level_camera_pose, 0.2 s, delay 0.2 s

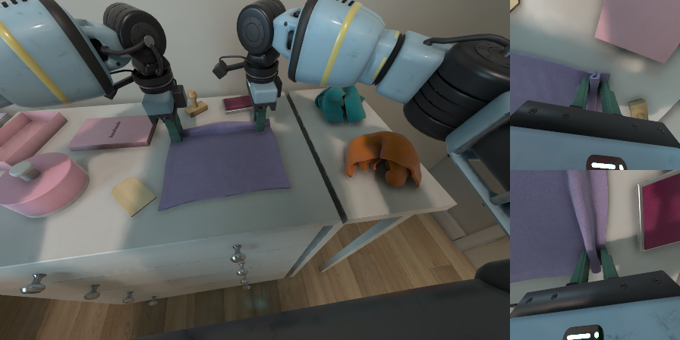R 10 311 399, -1 100 1, -19 -2 98, 22. L -193 310 359, 0 100 1, -19 -1 98, 22. Base. Head -8 52. Camera 1146, 0 79 61, 100 0 0
R503578350499600501481498598022 L452578340500600501481499598022 B500500500 E500500

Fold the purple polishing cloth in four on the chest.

R503579348499600501482499598009 L452578338500600500481499598008
